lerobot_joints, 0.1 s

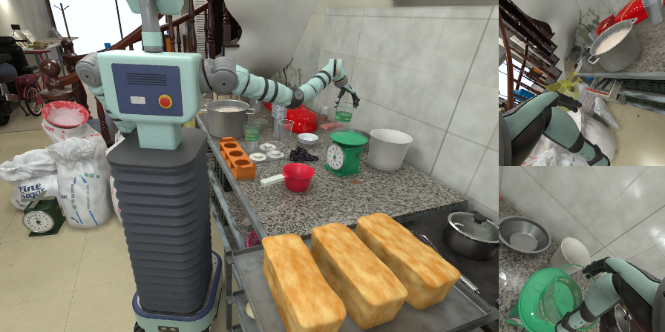R joints 27 62 31 56 44 -102 65, 364 -784 352, 0 2 -100, 21 -98 -2, 81, tips 12 -9 103, 17 89 103, 3 88 105. L joints 19 -7 3 135 54 -151 59, 396 197 314, 0 0 -100, -100 0 0, 81, tips 13 10 103, 18 -89 104, 3 -90 105. Torso joints 373. Base. Camera -1033 -408 731, 88 5 -47, 7 -100 3
{"right_j1.pos": 26.6, "right_j2.pos": 62.2, "right_j3.pos": 31.0, "right_j4.pos": 55.7, "right_j5.pos": 43.9, "right_j6.pos": -101.6, "right_j7.pos": 65.2, "right_grip.pos": 100, "right_thumb_x.pos": 11.8, "right_thumb_y.pos": -8.8, "right_thumb_z.pos": 103.4, "right_index_x.pos": 17.4, "right_index_y.pos": 88.8, "right_index_z.pos": 103.4, "right_middle_x.pos": 3.1, "right_middle_y.pos": 88.3, "right_middle_z.pos": 105.0, "left_j1.pos": 19.0, "left_j2.pos": -6.9, "left_j3.pos": 2.9, "left_j4.pos": 134.7, "left_j5.pos": 53.6, "left_j6.pos": -150.7, "left_j7.pos": 58.6, "left_grip.pos": 100, "left_thumb_x.pos": 12.7, "left_thumb_y.pos": 10.3, "left_thumb_z.pos": 103.3, "left_index_x.pos": 17.8, "left_index_y.pos": -89.0, "left_index_z.pos": 104.3, "left_middle_x.pos": 3.4, "left_middle_y.pos": -89.5, "left_middle_z.pos": 105.2, "t1.pos": 372.5, "forward.pos": 0.0, "left.pos": 0.0, "turn_left.pos": 0.0}

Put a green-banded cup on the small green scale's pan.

{"right_j1.pos": 27.0, "right_j2.pos": 63.4, "right_j3.pos": 30.2, "right_j4.pos": 52.4, "right_j5.pos": 41.8, "right_j6.pos": -98.8, "right_j7.pos": 65.3, "right_grip.pos": 87, "right_thumb_x.pos": 11.5, "right_thumb_y.pos": 3.9, "right_thumb_z.pos": 105.8, "right_index_x.pos": 17.1, "right_index_y.pos": 80.7, "right_index_z.pos": 105.5, "right_middle_x.pos": 3.4, "right_middle_y.pos": 82.5, "right_middle_z.pos": 105.5, "left_j1.pos": 19.0, "left_j2.pos": -6.8, "left_j3.pos": 3.0, "left_j4.pos": 134.6, "left_j5.pos": 53.6, "left_j6.pos": -150.7, "left_j7.pos": 58.6, "left_grip.pos": 100, "left_thumb_x.pos": 12.7, "left_thumb_y.pos": 10.3, "left_thumb_z.pos": 103.3, "left_index_x.pos": 17.8, "left_index_y.pos": -89.0, "left_index_z.pos": 104.3, "left_middle_x.pos": 3.4, "left_middle_y.pos": -89.5, "left_middle_z.pos": 105.2, "t1.pos": 372.5, "forward.pos": -0.1, "left.pos": -0.1, "turn_left.pos": 0.0}
